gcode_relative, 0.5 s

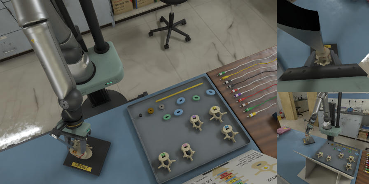R 455 -90 148, 42 -32 -85, -62 -79 -1, 49. Base. Camera 732 115 904, -47 12 -87, 37 92 -7

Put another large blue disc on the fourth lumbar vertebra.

G91 G1 X-2.1 Y1.6 Z2.4 A0.0 B0.0 C0.0 S61.8
